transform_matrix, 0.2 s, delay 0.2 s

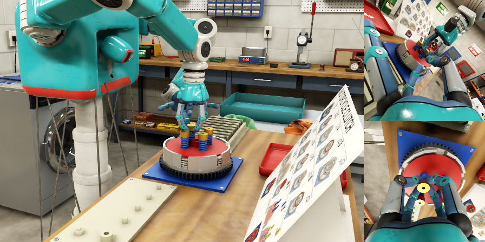R 433 -183 961, 0 -1 -100, 77 -64 0, 19, tips 0 -17 122, 15 0 123, 0 16 122, -18 0 123. L 389 -43 979, 52 -85 1, 1 2 100, 12, tips 0 13 123, 96 0 109, 0 -13 123, -93 0 111. Base. Camera 657 -1074 1242, -26 92 -28, 96 28 2
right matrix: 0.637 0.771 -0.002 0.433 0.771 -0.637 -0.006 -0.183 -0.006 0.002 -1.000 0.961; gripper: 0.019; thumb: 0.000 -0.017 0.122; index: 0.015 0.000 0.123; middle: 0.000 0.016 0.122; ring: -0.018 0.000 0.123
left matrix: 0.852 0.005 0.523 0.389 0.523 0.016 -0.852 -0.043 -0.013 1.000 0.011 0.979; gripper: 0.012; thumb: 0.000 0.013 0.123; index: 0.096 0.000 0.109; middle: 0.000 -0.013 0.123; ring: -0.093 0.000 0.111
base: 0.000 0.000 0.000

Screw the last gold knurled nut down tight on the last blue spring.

right matrix: 1.000 -0.015 -0.001 0.431 -0.015 -1.000 -0.003 -0.183 -0.001 0.003 -1.000 0.961; gripper: 0.005; thumb: 0.000 -0.007 0.117; index: -0.001 0.000 0.114; middle: 0.000 0.001 0.114; ring: 0.000 0.000 0.114
left matrix: 0.852 0.005 0.523 0.388 0.523 0.016 -0.852 -0.044 -0.012 1.000 0.011 0.979; thumb: 0.000 0.012 0.123; ring: -0.096 0.000 0.108
